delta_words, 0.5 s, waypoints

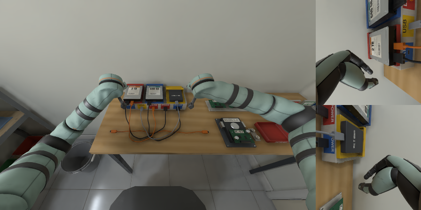R 204 375 423, 56 78 27, -44 0 90, 5, tips 13 27 104, 13 52 105, 5 37 63. L -211 375 423, -56 78 27, -43 0 -90, 6, tips 13 -26 104, 13 -52 105, 5 -37 62. Base. Head 0 40. Camera 1349, 0 74 67, 100 0 0

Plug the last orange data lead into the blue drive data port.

R down 1 away 1 tipaway 0 open 1t499499501i500500500m499500500 L down 1 away 1 tipaway 0 close 1t499500500i500500500m500501500 B455498499
